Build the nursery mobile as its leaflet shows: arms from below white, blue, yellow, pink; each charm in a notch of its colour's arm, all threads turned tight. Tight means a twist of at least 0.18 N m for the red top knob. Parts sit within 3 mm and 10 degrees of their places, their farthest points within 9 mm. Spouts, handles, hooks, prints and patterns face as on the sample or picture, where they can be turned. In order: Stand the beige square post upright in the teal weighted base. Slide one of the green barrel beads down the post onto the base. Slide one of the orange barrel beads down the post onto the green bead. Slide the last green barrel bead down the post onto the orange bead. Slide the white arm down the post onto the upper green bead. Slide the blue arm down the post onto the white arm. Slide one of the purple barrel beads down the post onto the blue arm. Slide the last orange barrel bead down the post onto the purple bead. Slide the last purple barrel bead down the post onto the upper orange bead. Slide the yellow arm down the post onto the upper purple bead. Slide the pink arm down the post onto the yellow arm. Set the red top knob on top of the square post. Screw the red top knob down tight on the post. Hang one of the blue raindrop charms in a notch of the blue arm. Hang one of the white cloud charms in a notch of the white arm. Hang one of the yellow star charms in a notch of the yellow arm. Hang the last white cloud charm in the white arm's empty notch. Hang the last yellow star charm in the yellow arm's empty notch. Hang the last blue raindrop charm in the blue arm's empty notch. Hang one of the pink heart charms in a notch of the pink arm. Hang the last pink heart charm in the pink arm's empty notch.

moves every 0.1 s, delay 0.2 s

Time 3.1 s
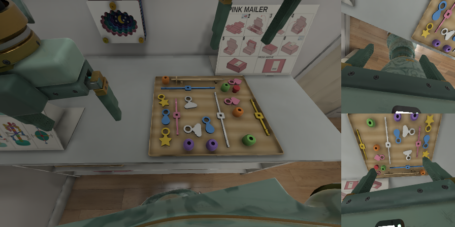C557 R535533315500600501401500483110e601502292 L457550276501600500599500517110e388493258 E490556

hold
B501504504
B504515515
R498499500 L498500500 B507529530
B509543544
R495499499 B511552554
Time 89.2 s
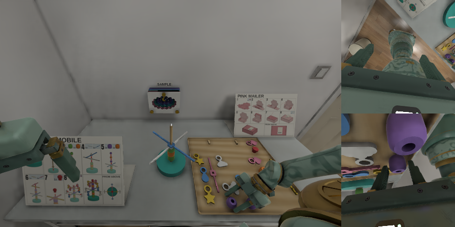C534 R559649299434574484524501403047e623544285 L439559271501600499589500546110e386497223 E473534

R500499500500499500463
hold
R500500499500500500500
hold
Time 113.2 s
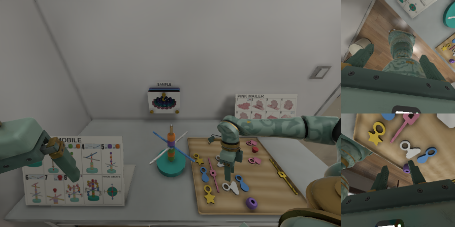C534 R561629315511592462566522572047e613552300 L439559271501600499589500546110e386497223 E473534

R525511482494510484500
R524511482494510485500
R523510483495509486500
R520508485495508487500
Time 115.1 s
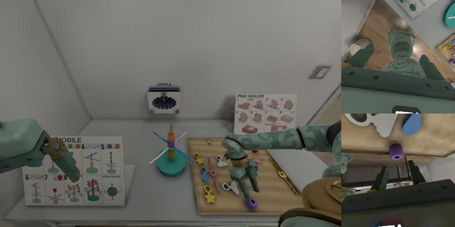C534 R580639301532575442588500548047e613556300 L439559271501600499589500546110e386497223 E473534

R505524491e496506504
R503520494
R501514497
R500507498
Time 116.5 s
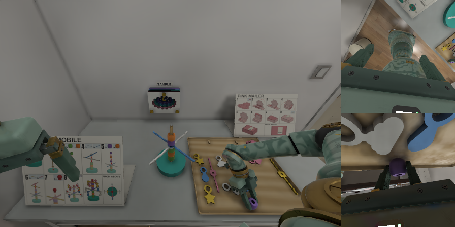C534 R582651297532575442587500549036e611560302 L439559271501600499589500546110e386497223 E473534

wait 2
R500488500
R498476501
R490467505500503500500
R480463510500507500500
R469463516500511500500
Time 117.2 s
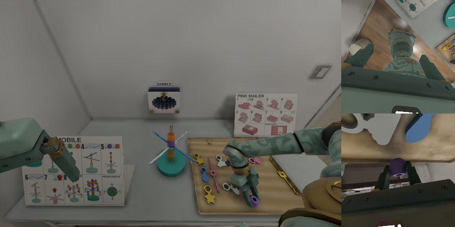C534 R581643298531575442588500547036e613556300 L439559271501600499589500546110e386497223 E473534

R462466521499513500500
R459468523499514500500
R458468523500514500500
R458468523500514500500
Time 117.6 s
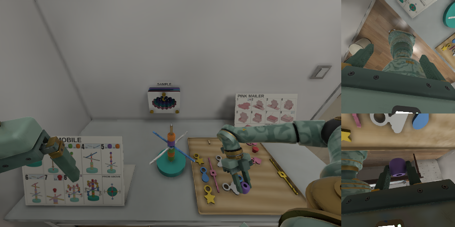C534 R566628306521575437595500531036e610555304 L439559271501600499589500546110e386497223 E473534

R458468523499514500500
R458468524499514501500
R458468524500514501500
R459468523500514500500
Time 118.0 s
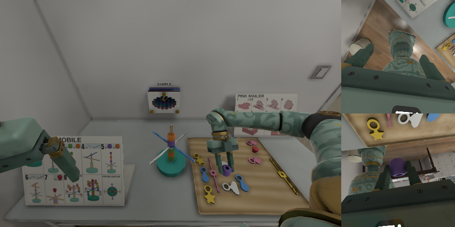C534 R548614316507574434599501511036e602556311 L439559271501600499589500546110e386497223 E473534

R459469523500514500500
R459469524500514500500
R459468524500514500500
R458468524500514500500
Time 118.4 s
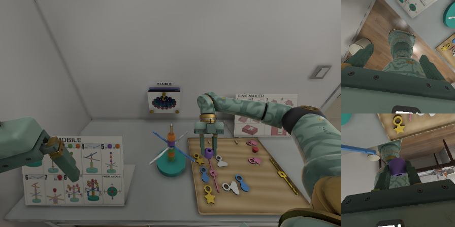C534 R531600326493574433600500491036e593556319 L439559271501600499589500546110e386497223 E473534

R458469524500514501500
R459469524501514501500
R460469524501514500500
R463471522500513500500
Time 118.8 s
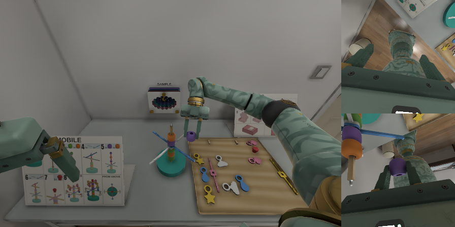C534 R516588336481574435596501473036e583555324 L439559271501600499589500546110e387497223 E473534

R467474520500511501500
R475481515501509501500
R483487510501506500500
R492493505
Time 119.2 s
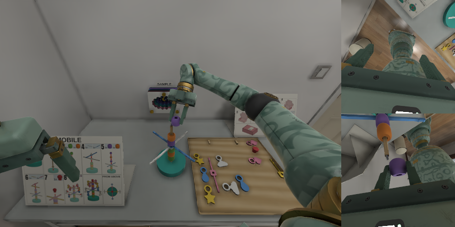C534 R501576344470574439590501457036e571551329 L439559271501600499589500546110e387497223 E473534

R498498502500501500500
R500500500
hold
hold
hold
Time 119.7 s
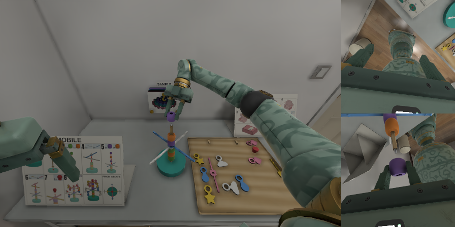C534 R497574347468574441588501453036e566549330 L439559271501600499589500546110e386497223 E473534

R500500499
R501500499
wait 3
R500505499
R500510499
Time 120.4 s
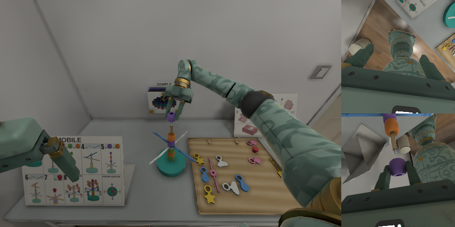C534 R498574346468574441588501453036e567550330 L439559271501600499589500546110e386497223 E473534

R500512499
R500510500
R500509500
R500509499
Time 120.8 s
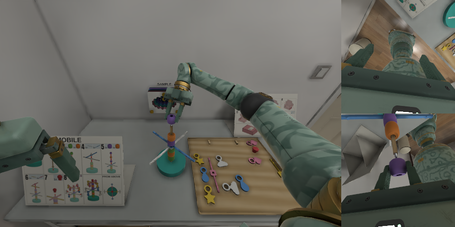C534 R497578346468574441588501453036e567552329 L439559271501600499589500546110e386497223 E473534

R501509499
R501508500
R500505500
hold
